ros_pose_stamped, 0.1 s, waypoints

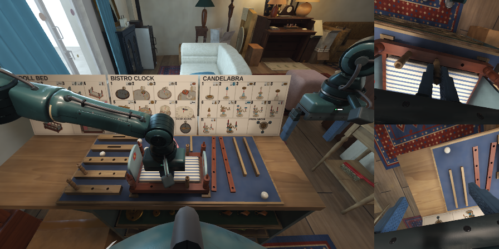R 401 -331 265, 0 -1 -100, 2 100 -1, 110. L 359 61 118, 0 0 -100, 0 100 0, 13. Base. Head 0 41. Camera 113 0 560, 75 0 -66, 0 -100 0
right_pose: {position: {x: 0.4007, y: -0.3309, z: 0.2650}, orientation: {x: -0.010, y: -1.000, z: 0.003, w: 0.002}}
right_gripper: {position: 0.1100}
left_pose: {position: {x: 0.3591, y: 0.0610, z: 0.1179}, orientation: {x: 0.001, y: 1.000, z: 0.001, w: 0.000}}
left_gripper: {position: 0.0126}
base: {forward: 0.0000, left: 0.0000, turn_left: 0.000}
head: {pan: -0.001, tilt: 0.721}

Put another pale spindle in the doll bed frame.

right_pose: {position: {x: 0.4010, y: -0.3307, z: 0.2656}, orientation: {x: -0.010, y: -1.000, z: 0.003, w: 0.002}}
left_pose: {position: {x: 0.3597, y: 0.0606, z: 0.1126}, orientation: {x: 0.003, y: 1.000, z: 0.002, w: -0.001}}
left_gripper: {position: 0.0000}
base: {forward: -0.0006, left: 0.0004, turn_left: 0.000}
head: {pan: -0.003, tilt: 0.719}
